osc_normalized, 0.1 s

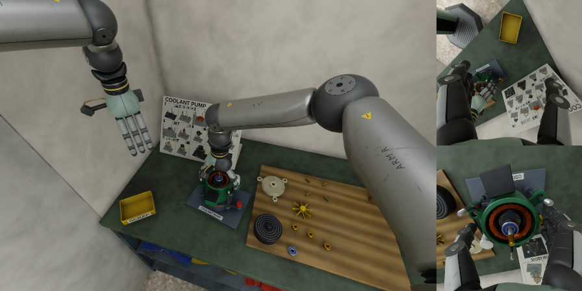R 574 -12 996, -1 1 -100, 52 85 0, 120, tips 0 -70 145, 23 68 147, 0 68 147, -23 68 147. L 587 246 1225, -1 0 -100, 87 49 0, 126, tips 0 76 145, 23 -74 147, 0 -74 147, -23 -74 147. Base. Head -1 45. Camera 138 0 1620, 70 -1 -71, -2 -100 0

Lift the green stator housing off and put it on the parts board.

[-0.003, -0.001, -0.024, 0.000, 0.000, 0.000, -0.90, 0.000, 0.000, 0.000, 0.000, 0.000, 0.000, 0.000, 0.000, 0.000, 0.000, 0.000, 0.000, 0.002, 0.002, -0.001, 0.000, 0.000, 0.000, -1.00, 0.000, 0.000, 0.000, 0.000, 0.000, 0.000, 0.000, 0.000, 0.000, 0.000, 0.000, 0.000, 0.000, 0.000, 0.000, 0.000, 0.000]
